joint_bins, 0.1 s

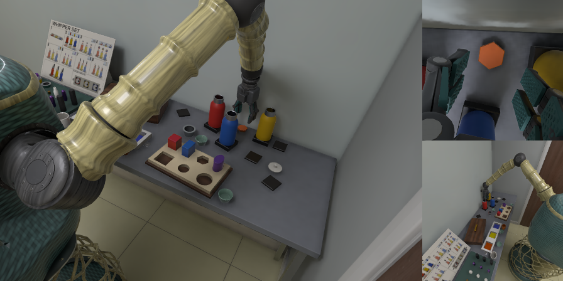R joints 131 18 9 88 -29 -42 24, 857 -329 98, 9 -2 -100, -19 -98 0, 66. Torso joints 635. Base. Camera -137 -627 765, 71 32 -63, 48 -87 10

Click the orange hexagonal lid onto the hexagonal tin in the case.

126 128 128 128 128 129 128 150 127 128 128 128
